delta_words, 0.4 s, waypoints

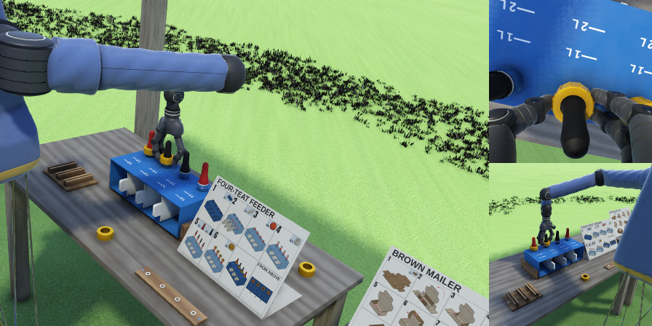R -173 905 1872, 0 100 0, -83 0 56, 48, tips 0 -34 177, 15 37 178, -15 35 178. Base. Camera 1093, 6 43 90, 99 -14 0

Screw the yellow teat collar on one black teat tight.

R left 2 down 1 near 3 cw 45 close 15t500513497i500490498m500489497 B500500500
